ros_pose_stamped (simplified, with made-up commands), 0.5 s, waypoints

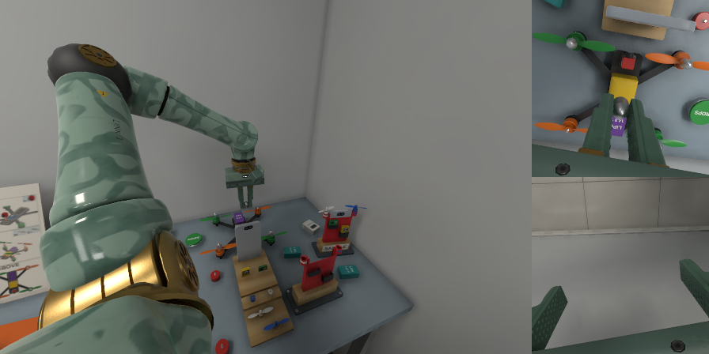R 398 -380 137, 0 0 -100, 0 100 0, 110. L 338 518 177, -1 -1 -100, -97 25 1, 15. Base. Head 60 26. Camera 156 79 503, 45 78 -44, 86 -50 0
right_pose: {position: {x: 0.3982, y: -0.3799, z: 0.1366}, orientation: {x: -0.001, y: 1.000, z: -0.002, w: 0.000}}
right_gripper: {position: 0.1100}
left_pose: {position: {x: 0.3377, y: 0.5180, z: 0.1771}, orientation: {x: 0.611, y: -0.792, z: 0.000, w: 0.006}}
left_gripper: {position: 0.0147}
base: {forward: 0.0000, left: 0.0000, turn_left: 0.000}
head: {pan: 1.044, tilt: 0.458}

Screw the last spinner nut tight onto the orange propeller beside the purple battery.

right_pose: {position: {x: 0.3980, y: -0.3796, z: 0.1368}, orientation: {x: 0.000, y: 1.000, z: 0.000, w: 0.000}}
left_pose: {position: {x: 0.3374, y: 0.5182, z: 0.1771}, orientation: {x: 0.611, y: -0.792, z: 0.000, w: 0.006}}
left_gripper: {position: 0.0000}
base: {forward: 0.0269, left: -0.0143, turn_left: -0.089}
